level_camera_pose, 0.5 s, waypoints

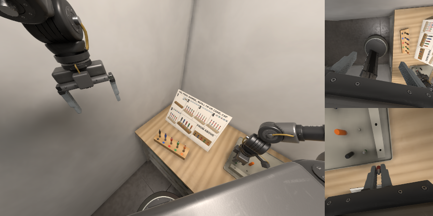R 440 687 229, 0 100 0, -66 0 -75, 11. L -208 244 259, 4 100 -8, 88 0 48, 110. Base. Camera 787, 0 72 69, 100 0 0
R610672307500600500434500425011 L448561315504600492588500548110 B500500500

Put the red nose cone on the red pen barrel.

R577664322500600500486500401008
